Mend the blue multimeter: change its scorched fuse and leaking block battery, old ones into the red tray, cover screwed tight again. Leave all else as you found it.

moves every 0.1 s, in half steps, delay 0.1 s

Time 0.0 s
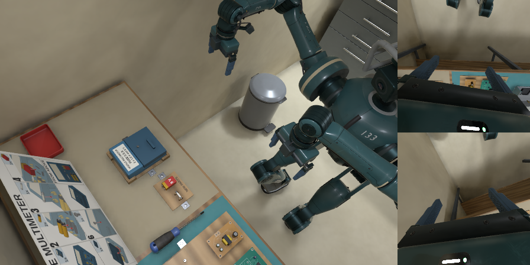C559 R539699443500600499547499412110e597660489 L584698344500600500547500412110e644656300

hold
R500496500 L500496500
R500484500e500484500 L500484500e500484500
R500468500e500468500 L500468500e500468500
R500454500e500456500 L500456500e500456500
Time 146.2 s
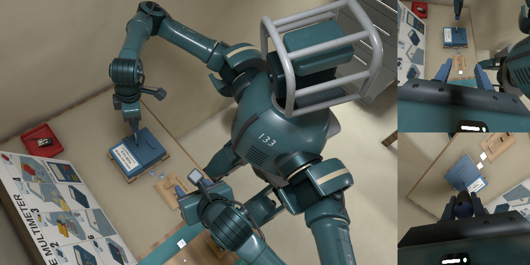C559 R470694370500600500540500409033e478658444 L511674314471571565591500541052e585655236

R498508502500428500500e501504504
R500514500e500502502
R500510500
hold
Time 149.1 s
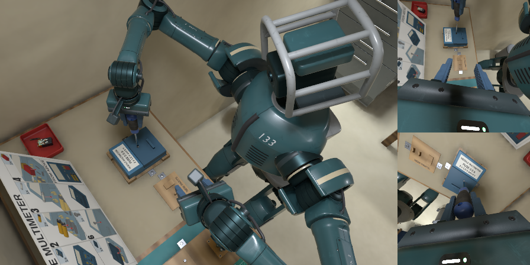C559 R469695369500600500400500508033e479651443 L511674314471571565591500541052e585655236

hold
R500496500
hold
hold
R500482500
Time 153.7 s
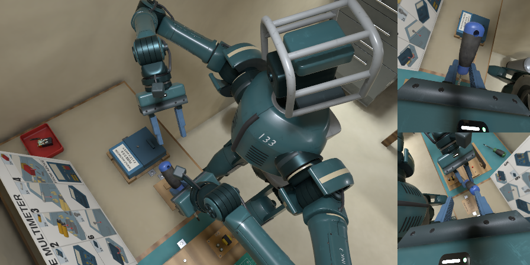C559 R500664339527575439409500459050e478654441 L504698317458584534562499579027e575646241

L494576450483410466500e442452542
L499574454488410463500e434466543
L501576457494410460500e433484539
L504576459500410460500e438502530
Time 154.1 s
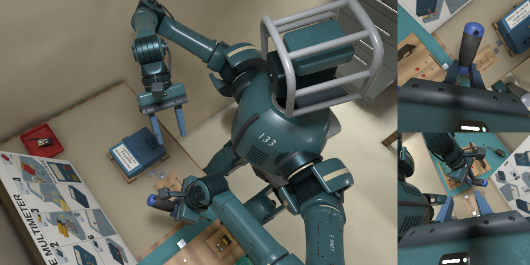C559 R500664339527575439409500459050e478654441 L504714308471596501502499600027e563639249

L504574463506410461500e448518518
L505572469511422468500e461530508
L502576477512436474500
L502580486510458484500
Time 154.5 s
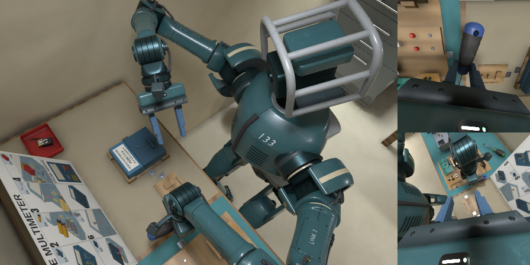C559 R500664339527575439409500459050e478654441 L504731300499600499444500583027e554644251

L501580494505480493500
L502566498
L500542500
L498518502
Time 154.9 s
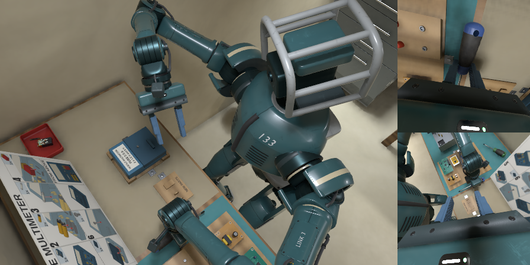C559 R500664339527575439409500459050e478654441 L505743300500600500440500580026e549652251

L500508500
L500504500
L500502500
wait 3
L500502500500500500516
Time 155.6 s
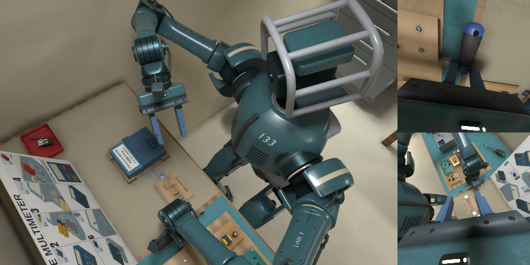C559 R500664339527575439409500459050e478654441 L504744300500600500440500580026e549652251

hold
hold
hold
L500496500
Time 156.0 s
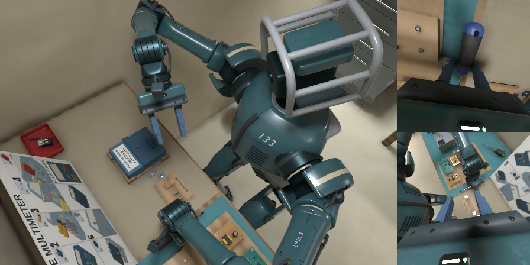C559 R500664339527575439409500459050e478654441 L504744300500600500440500580042e549652251

L500480500
L500458500
L502436502
L502424502500500500506e525460502
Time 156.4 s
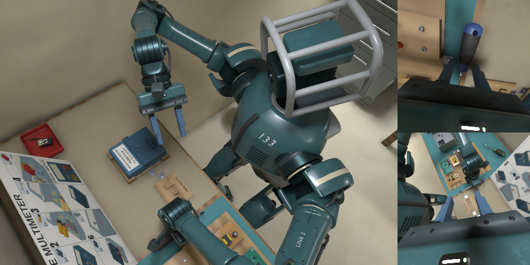C559 R500664339527575439409500459050e478654441 L505736300500600500441500580042e551649251

L502418502
L500418502500500498506
L500430502
L500444502
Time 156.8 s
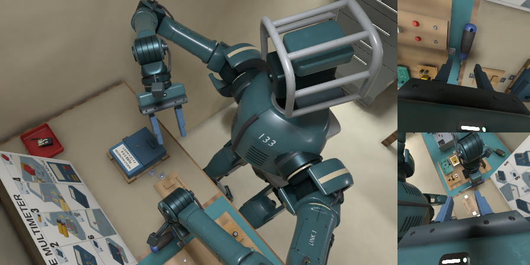C559 R500664339527575439409500459050e478654441 L505722300500600500441500580051e556641251

L500462500
L500478500500500500500
L500488500
hold
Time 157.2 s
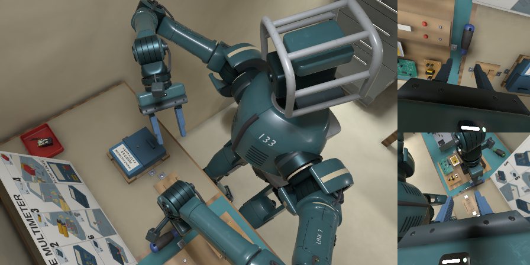C559 R500664339527575439409500459050e478654441 L505715301500600500440500580051e558639251

hold
hold
hold
hold
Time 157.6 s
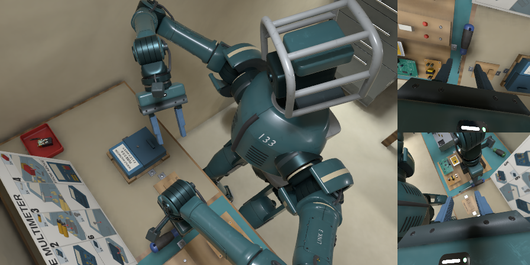C559 R500664339527575439409500459050e478654441 L505714301500600500440500580051e558639251

hold
hold
hold
hold
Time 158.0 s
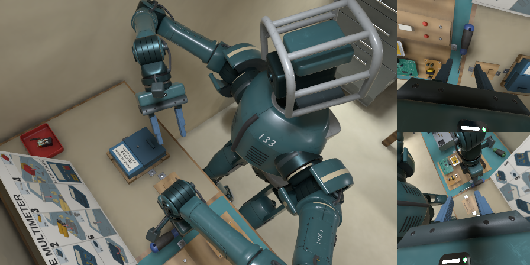C559 R500664339527575439409500459050e478654441 L505714301500600500440500580051e558639251

done
